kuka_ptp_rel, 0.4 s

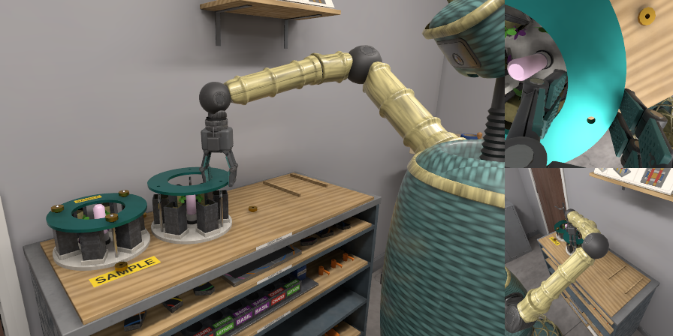R joints 132 28 60 102 -54 -78 -57, 694 -42 1047, -2 -1 -100, -89 -45 2, 61. Torso joints 511. Base. Camera 46 690 1362, 56 -78 -28, -81 -59 0

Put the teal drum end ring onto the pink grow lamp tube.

PTP_REL {A1 -0.38, A2 -0.15, A3 -0.43, A4 0.43, A5 -0.51, A6 1.00, A7 0.14}
GRIP(49.9)
